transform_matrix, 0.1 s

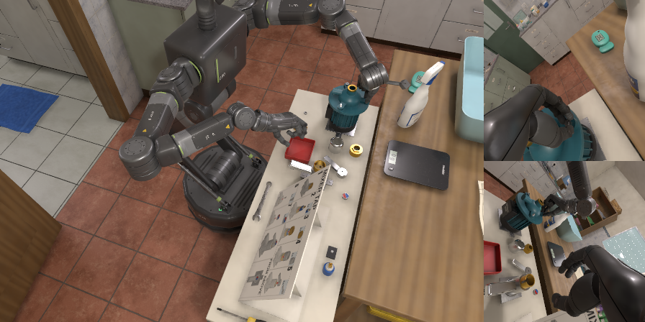R 436 -157 1062, 46 8 -88, 45 84 31, 35, tips 15 22 124, 23 72 126, 6 72 125, -10 40 66, -21 39 59. L 562 229 974, 0 1 -100, 25 -97 -1, 6, tips 14 -35 124, 24 -55 125, 6 -56 125, -10 -42 59, -22 -41 53. Base. Camera 708 -831 1976, -33 46 -82, 85 53 -4
right matrix: -0.763 0.455 0.459 0.436 0.544 0.835 0.077 -0.157 -0.349 0.309 -0.885 1.062; gripper: 0.035; thumb: 0.015 0.022 0.124; index: 0.023 0.072 0.126; middle: 0.006 0.072 0.125; ring: -0.010 0.040 0.066; little: -0.021 0.039 0.059
left matrix: 0.968 0.250 -0.002 0.562 0.250 -0.968 0.008 0.229 0.000 -0.008 -1.000 0.974; gripper: 0.006; thumb: 0.014 -0.035 0.124; index: 0.024 -0.055 0.125; middle: 0.006 -0.056 0.125; ring: -0.010 -0.042 0.059; little: -0.022 -0.041 0.053
base: 0.000 0.000 0.000

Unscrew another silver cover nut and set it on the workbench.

right matrix: -0.763 0.454 0.461 0.436 0.544 0.836 0.078 -0.156 -0.350 0.310 -0.884 1.064; gripper: 0.036; thumb: 0.015 0.021 0.125; ring: -0.011 0.040 0.066; little: -0.021 0.038 0.060
left matrix: 0.883 0.469 0.001 0.562 0.469 -0.883 0.003 0.229 0.003 -0.002 -1.000 0.974; gripper: 0.000; thumb: 0.015 -0.041 0.123; index: 0.023 -0.053 0.125; middle: 0.006 -0.055 0.125; little: -0.021 -0.041 0.053
